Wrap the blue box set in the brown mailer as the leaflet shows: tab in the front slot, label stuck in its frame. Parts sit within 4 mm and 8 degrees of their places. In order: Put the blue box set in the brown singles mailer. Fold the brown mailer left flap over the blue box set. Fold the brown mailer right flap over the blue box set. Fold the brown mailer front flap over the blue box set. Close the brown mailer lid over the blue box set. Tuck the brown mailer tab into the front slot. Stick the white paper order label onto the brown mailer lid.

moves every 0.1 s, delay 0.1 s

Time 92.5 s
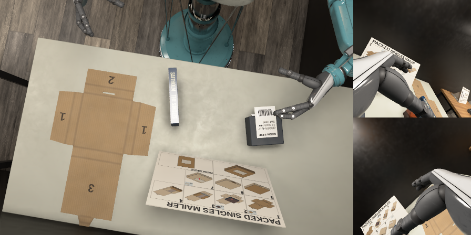C586 R449702334568506427427500432096t515488623i521606624m504606625e432693457 L571701281402514511511500599096t515512623i521394624m504394625e615708370

hold
B500498502
B500492507
B501484513
B502476520
B503469527
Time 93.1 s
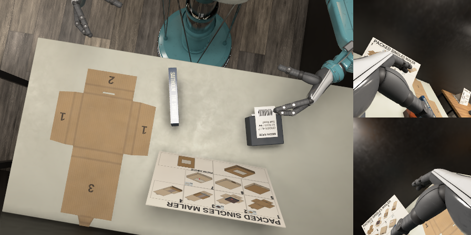C586 R447702333570506429429500430096t515488623i521606624m504606625e427693456 L571701284401514508508499600096t515512623i521394624m504394625e612708374

B503462533
B503455539
B504449544
B505444548
B506440552
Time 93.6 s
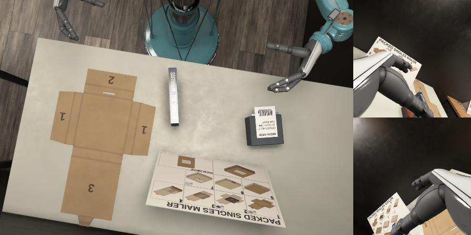C586 R433702332581506441441500419096t515488623i521606624m504606625e392693449 L563701303401514492492500600096t515512623i521394624m504394625e589708399

B507437555
B507434557
B507432559
B507430561
B508430561
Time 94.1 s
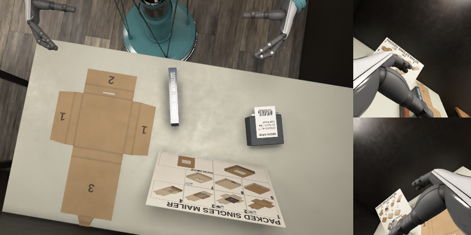C586 R415702325592506461461500408096t515488623i521606624m504606625e350693430 L549701326406514470470500595096t515512623i521394624m504394625e552708425

B508431560
B507432559
B506435557
B506438554
B506442550
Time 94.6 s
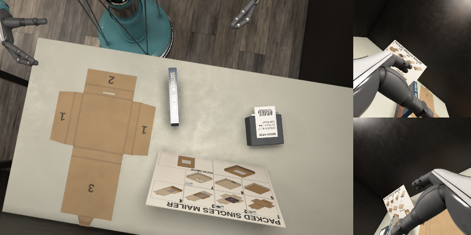C586 R400702316598506480480500402096t515488623i521606624m504606625e319694409 L531701343413514452451500587096t515512623i521394624m504394625e519708440

B505447546
B504452541
B504458536
B503465530
B502473524
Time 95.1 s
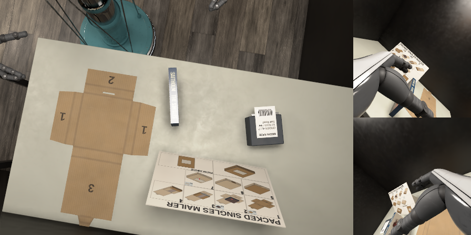C586 R389702305600506497497500400096t515488623i521606624m504606625e291693380 L513701355423514438437500578096t515512623i521394624m504394625e481708449

B501480518
B501488511
B500495504
hold
hold
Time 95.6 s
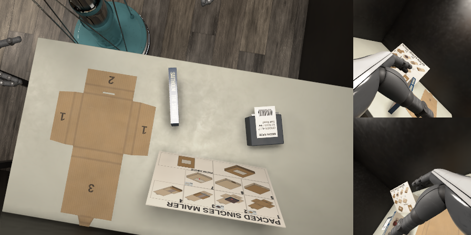C586 R388702303600506500500500400096t515488623i521606624m504606625e286693374 L510701357425514435435500576096t515512623i521394624m504394625e474708450

hold
hold
hold
hold
hold
R500504497498500502500t500505501i500495501m500494500 L500501495497503496500t500495501i500505501m500506500
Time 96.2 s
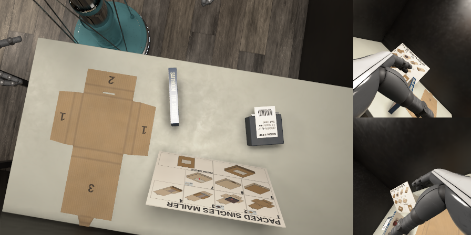C586 R388702303600506500500500400096t515488623i521606624m504606625e286693374 L510701357425514435435500576096t515512623i521394624m504394625e474708450

R499508494496500505500t500511501i500489501m500489500 L499502489495507491500t500489501i500511501m500511500
R498512491494500507500t500511501i500487501m500488500 L498503485493510488500t500489501i500512501m500512500
R498514489493500509500t500512500i500489500m500488500 L499503484493511487500t500488500i500511500m500512500
R498515488493500510500t500512500i500489500m500488500 L499503484492511487500t500488500i500511500m500512500
R498515488493500510500t500512500i500489500m500488500 L498503484492511486500t500488500i500511500m500512500
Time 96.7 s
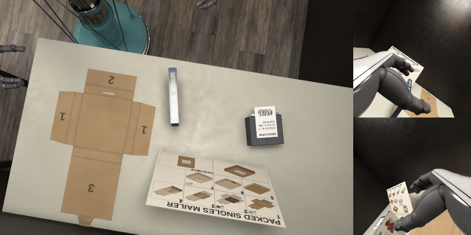C586 R387708299599517499501491400072t515503624i521590626m504591625e287693370 L509702351419522445448518584072t515497624i521410626m504409625e482710440

R497515489493500509500t500512500i500489500m500488500 L497503484492511486500t500497500i500501500m500501500
R497515489492500509500t500507500i500497500m500498500 L498503484492510486500t500488499i500506499m500503499
R498515489492500509500t500499500i500499500m500499500 L498503484492510486500t500497500i500504500m500504500
R499515488493500510500t500502500i500498500m500497500 L498503484493511486500t500497500
R499515488493500510500t500507499i500493499m500496499 L498503484493511487500t500494500i500505500m500503500
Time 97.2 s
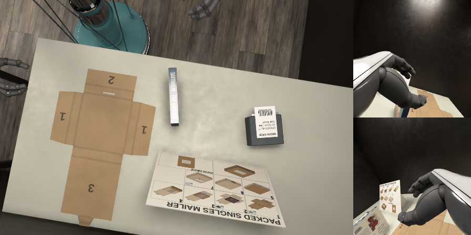C586 R386716293595532496503478402050t515515625i521580626m504581625e288694367 L508704344417534456470540587051t515484624i521420625m504418625e488710431

R498516488492501510500t500501500i500498500m500498500 L498502484492511487500t500501500i500501500m500501500
R498516490492500510500t500504500i500497500m500498500 L497502484492511486500t500502500i500499500
R498515489493500509500t500499500i500502500m500500501 L497502484492511486500
R498515489493500509500t500499500 L497503484492511486500
R498516489493500509500 L498503484492510486500
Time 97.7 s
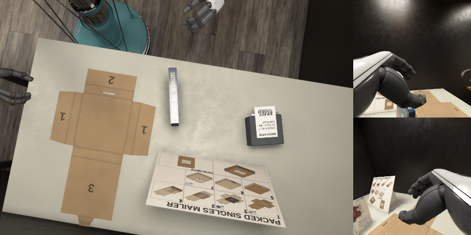C586 R385726286587548490509465407043t515518624i521576625m504577626e292696362 L507707335420551468503557582050t515485624i521421626m504421625e498706416

R498515489492500510500 L498503484492510486500
R498515489492500510500m500500499 L497503485492511486500
R499516489493501510500 L497502485492511487500
R499516489493501509500 L497503484493511487500
R498515489492500509500 L497503484492511486500
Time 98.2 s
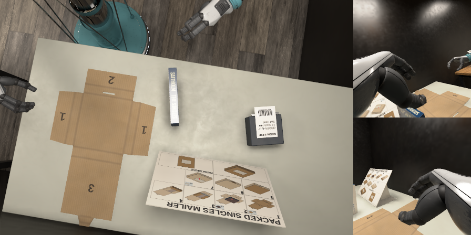C586 R384735280577561482516454412045t515517624i521577625m504577625e296699360 L506709327429566474534563569050t515486624i521421626m504421625e503700404

R498516489492500510500 L497503485492511486500
R498516489493500510500 L496503485492510486500
R499516489493500509500 L496503485492510486500
R499516489493500509500 L496503485492511486500
R499516489492500510500 L497502485492511486500
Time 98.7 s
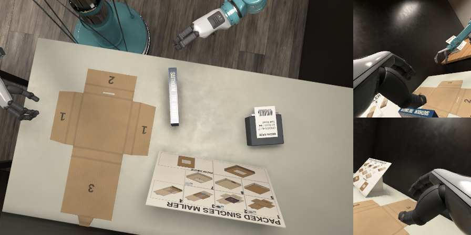C586 R383743275568569474524446419045t515517624i521577625m504577625e301702359 L505711320442578477559561553050t515486624i521421626m504421625e506696395

R498515489492501510500 L497503485492511487500
R498516490493501509500 L496503485492511487500
R499516490493500509500 L496503485492511486500
R499516489492500510500 L496503485492511486500
R499516488492500510500 L496504486492510486500
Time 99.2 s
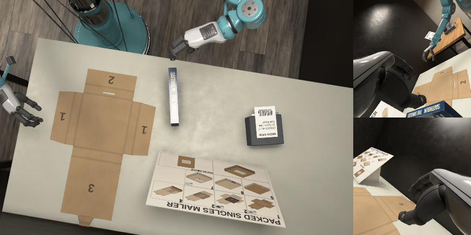C586 R382752268554575463534440428045t515517624i521577625m504577625e311707359 L503713311459588474584547528050t515486624i521421626m504421625e507688383

R498516489493500510500 L496504486492510486500
R498516489493501509500 L497503486492511486500
R499516490493501509500 L497503486492511487500
R500514492494500508500 L497503487493510488500
R499510494496500506500e518505500 L497503489495508490500
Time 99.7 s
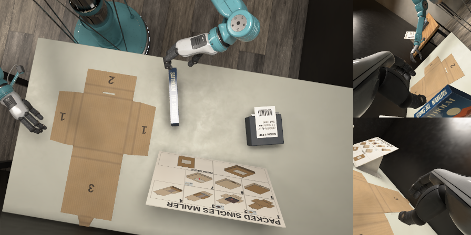C586 R381761262541578452544437436045t515517624i521577625m504577625e322711358 L502715303476592468596527504050t515486624i521421626m504421625e505684376

R499505497498500503500e511503501 L498502494497504494500
R500502499e504501501
Re500501500
hold
hold
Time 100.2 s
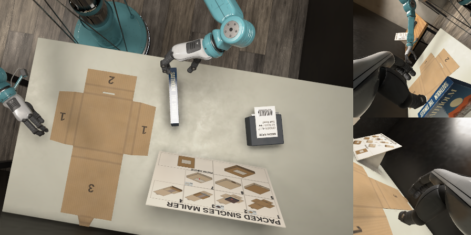C586 R380763260538578450547437438045t515517624i521577625m504577625e325712359 L502716301481592466598519498050t515486624i521421626m504421625e505683375

hold
L500499500
hold
Re495502500 Le501502500
R500499500
Re491505500 Le501506499
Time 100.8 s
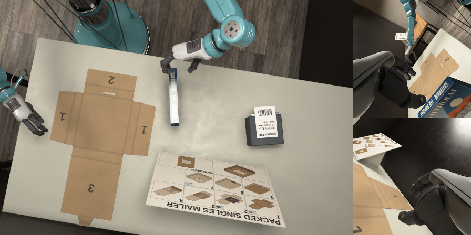C586 R380763261538578450547437438045t515517624i521577625m504577625e323713358 L502716301481592466598519498050t515486624i521421626m504421625e505684375

Re491506499 Le501507499
Re489507498 Le502508499
Re488505497 Le502508499
Re486506496 Le502509499
Re485506495 Le502510499
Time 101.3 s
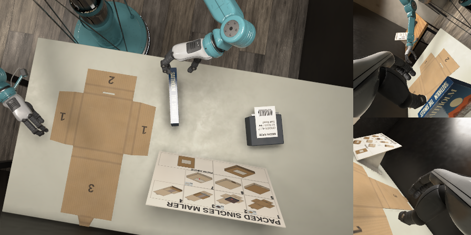C586 R380763261538578450547437438045t515517624i521577625m504577625e319715358 L502716301481592466598519498050t515486624i521421626m504421625e506687375

R500499500499500500500e484506494 Le502511498
Re483505493 L500499500e502512498
Re482505491 Le503512498
R500499499e482504489 Le503513497
Re481503488 Le503513496
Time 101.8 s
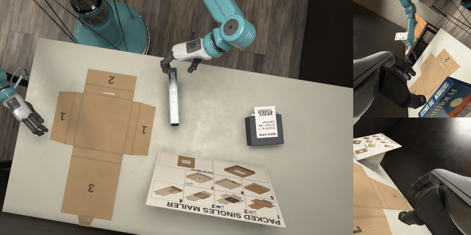C586 R380762260538578449547437438045t515517624i521577625m504577625e308719353 L502716301481592466598519498050t515486624i521421626m504421625e508695374

Re482503487 Le503514496
Re482503487 Le504514496
Re483503487 Le504514495
Re485503487 Le503515495
Re486503488 Le503514494
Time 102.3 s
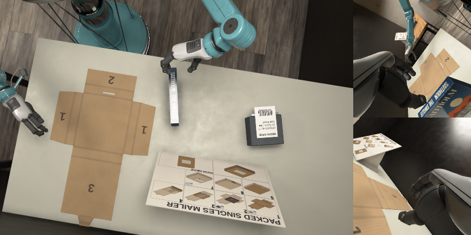C586 R380762260538578449547437438045t515517624i521577625m504577625e301720348 L502716301481592466598519498050t515486624i521421626m504421625e509701372

Re487504489 Le503514494
R500500501e488504489 Le503514494
Re489504490 Le503514493
Re490505490 Le503513493
Re491506491 Le503513493
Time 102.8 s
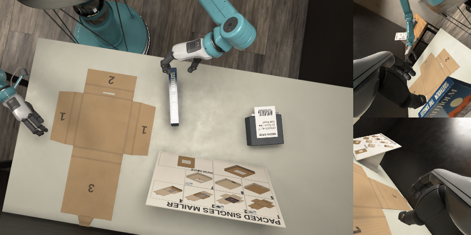C586 R380762261538578449547437438045t515517624i521577625m504577625e294722342 L502716301481592466598519498050t515486624i521421626m504421625e511708369

Re492506491 Le503512493
Re492505492 Le504511493
Re493506492 Le505511494
Re493506492 Le506510494
Re494507493 Le507510495
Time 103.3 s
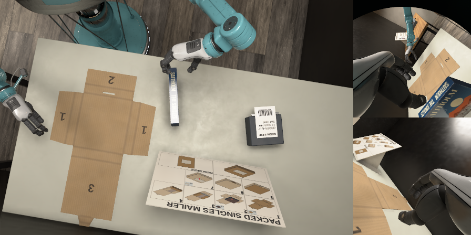C586 R380762260538578449547437438045t515517624i521577625m504577625e290725337 L502716301481592466598519498050t515486624i521421626m504421625e513715366

Re494507493 Le507509495
Re494507493 Le507509495
Re495507493 Le507509495
Re495508494 Le507508495
Re495508494 Le506508495
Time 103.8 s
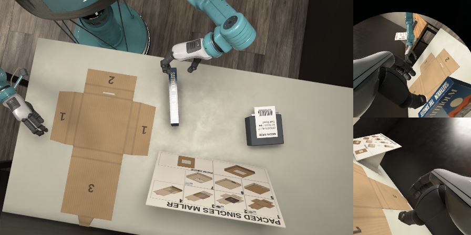C586 R380762260538578449547437438045t515517624i521577625m504577625e287729333 L502716301481592466598519498050t515486624i521421626m504421625e517720363

Re496508494 Le506508495
Re496508495 Le506508495
Re496509495 Le506507495
R500501500e496509495 Le506507495
Re497509495 Le505507494
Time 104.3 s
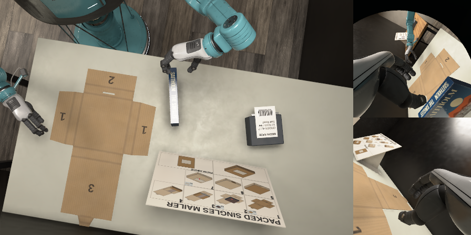C586 R380762260538578449547437438045t515517624i521577625m504577625e285733330 L502716301481592466598519498050t515486624i521421626m504421625e520724360

Re497509495 Le505507494
Re497509495 Le504507494
Re498508496 Le504506495
Re498507497 Le503505496
Re499506497 L500501500e503504497
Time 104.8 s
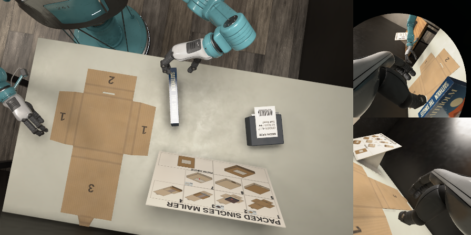C586 R380762260538578449547437438045t515517624i521577625m504577625e283738328 L502715301481592466598519498050t515486624i521421626m504421625e523728357

R500501500e499506498 Le503504498
Re499506498 Le502503498
Re499505498 Le502503498
R500501500
Re500504499 Le501502498
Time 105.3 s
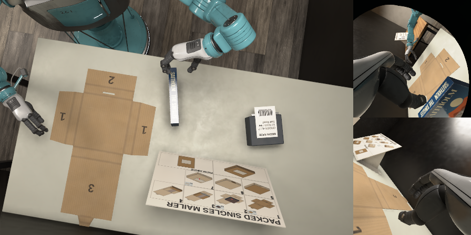C586 R380763260538578449547437438045t515517624i521577625m504577625e282740327 L502716301481592466598519498050t515486624i521421626m504421625e524729356

hold
R500502500501500500500e500503499 Le501502499
hold
hold
hold
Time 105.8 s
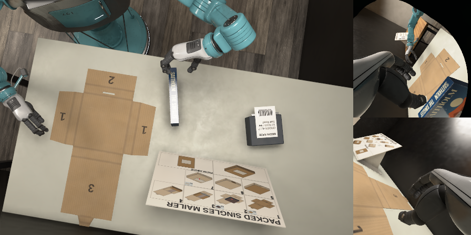C586 R380763261538578450547437438045t515517624i521577625m504577625e282742326 L502716301481592466598520498050t515486624i521421626m504421625e524729355

hold
hold
L499513493t500498500i500501500e504505504
R500500500 L498526487t500493500i500504500m500502500e507509509
L498535483t500498500i500501500m500501500e508510512
L497537482t500494499i500505499m500503499e506510510
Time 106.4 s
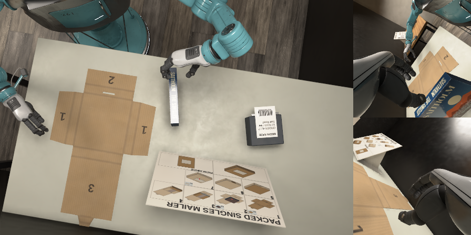C586 R380763260538578450547437438045t515517624i521577625m504577625e282742326 L501723297481592466598519498045t515482624i521423626m504422625e526731357

L496539482t500502500i500499500m500501500e502514504
L496537482i500499500
L496531485
L496524490
L496519493499500500500
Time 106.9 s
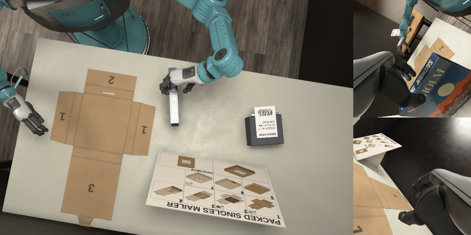C586 R380763261538578450547437438045t515517624i521577625m504577625e282742326 L499742288481592466598520498046t515483624i521423625m504423625e526739359

L497517493
L497517493
L497516495
L498509497
L499503499
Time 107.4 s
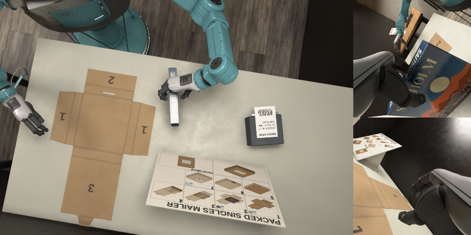C586 R380763260538578450547437438045t515517624i521577625m504577625e282742326 L498750285481592465598520498046t515483624i521423625m504423625e525743358

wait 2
Lt500497500i500503500m500502500
Lt500495500i500505500m500505500
Lt500495500i500505500
Lt500496500i500505500m500505500
Lt500496500i500505500m500505500
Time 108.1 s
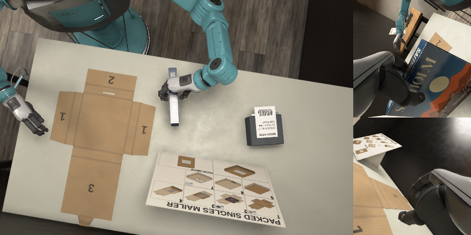C586 R380763261538578450547437438045t515517624i521577625m504577625e282742326 L498750285481592465598520498038t515479624i521427625m504427625e525744359

Lt500496500i500505500m500505500
Lt500496500i500505500m500505500
Lt500496500i500505500m500505500
Lt500498500i500501500m500505500
Lt500490498i500506498m500502499
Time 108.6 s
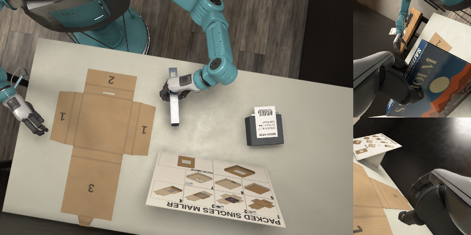C586 R380763261538578450547437438045t515517624i521577625m504577625e282742326 L498750285481592465598520498026t515475625i521434626m504433625e525743359

Lt502479494i499512496m500505498
Lt503471489i499517494m500508496
Lt503473490
Lt503473490i500519494m500510496
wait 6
L500499500
L500491500
L499482501
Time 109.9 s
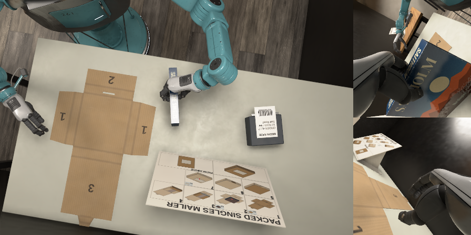C586 R380763260538578450547437438045t515517624i521577625m504577625e282742326 L498750285481592465598519498023t516472624i522435625m504434625e525743358

L496473503
L492468506
L490471508
L490477508
L493487506
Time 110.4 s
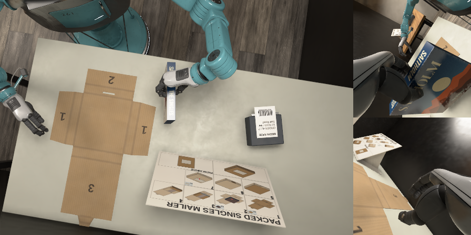C586 R380763260538578450547437438045t515517624i521577625m504577625e282742326 L494737287481592465598519498022t516472624i522435626m504435625e525738356

L497495502
hold
hold
R500501500 L492499501500495500500e504500506
L482499502501489499500
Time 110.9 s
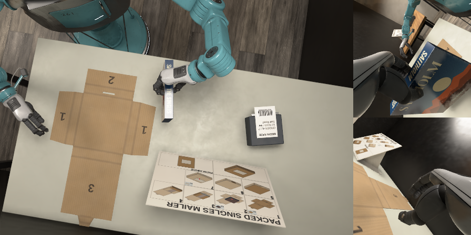C586 R380763260538578450547437438045t515517624i521577625m504577625e282742326 L492735288482592465598519501022t516472624i522435626m504435625e525737357

R500502500 L476499502501485499500
R499503500 L473499502501483499500
R499503500 L472499502501482499500
R500503500 L472498502500482500500
R500503500 L472498502500482500500
